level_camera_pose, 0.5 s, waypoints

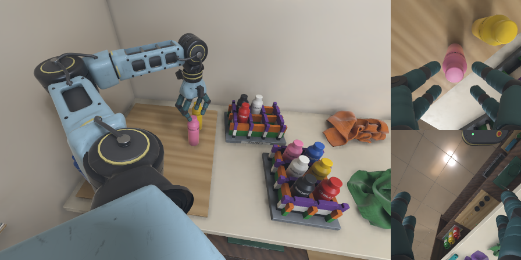R 423 291 -180, 0 100 0, -47 0 88, 112, tips 19 -66 131, 19 66 131, -19 66 131, -19 -66 131. L -8 404 495, 0 100 0, 81 0 59, 39, tips 19 28 131, 19 -27 131, -19 -28 131, -19 28 131. Base. Head 62 45. Camera 1454, 0 71 71, 100 0 0
R606573205500600500453500588112t500500500i500500500m500500500r500500500 L498601374500600500581500559039t500500500i500500500m500500500r500500500 B500500500 E500500

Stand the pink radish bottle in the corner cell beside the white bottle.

L498614373500600500580500559039r500501500
